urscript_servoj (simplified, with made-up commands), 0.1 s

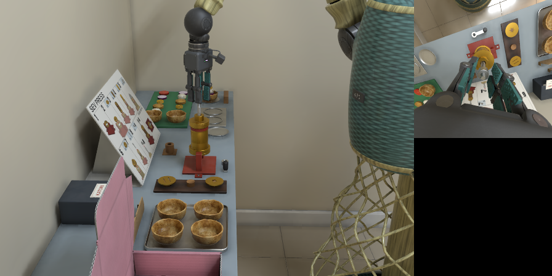R joints 155 15 6 122 -29 -36 73, 613 -254 254, 1 0 -100, 77 64 1, 32. Torso joints 666. Base. Camera 938 1152 735, -22 -89 -40, -97 24 -1
servoj([2.7011, 0.2691, 0.1032, 2.1370, -0.5006, -0.6296, 1.2724])
rq_move(183)
set_torso([0.666])
set_base([0.000, 0.000, 0.0000])

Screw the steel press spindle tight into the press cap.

servoj([2.6812, 0.3741, 0.1798, 2.1343, -0.6771, -0.7015, 0.9326])
set_base([0.000, 0.000, -0.0001])
